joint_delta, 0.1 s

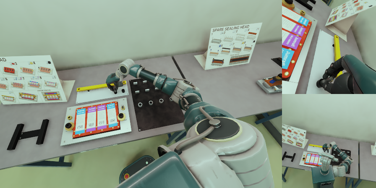R joints 41 35 -47 82 66 -59 -26, 595 -107 931, 0 0 -100, 60 80 0, 3, tips 14 38 125, 24 56 126, 6 57 125, -10 40 61, -21 39 56. Torso joints 832. Base. Head -30 56. Camera 115 -39 1541, 48 -28 -83, -50 -87 0

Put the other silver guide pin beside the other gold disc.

R500500500500500500500497t501507498i499496499m500497499r500501498l500500499 B500500500 E501499
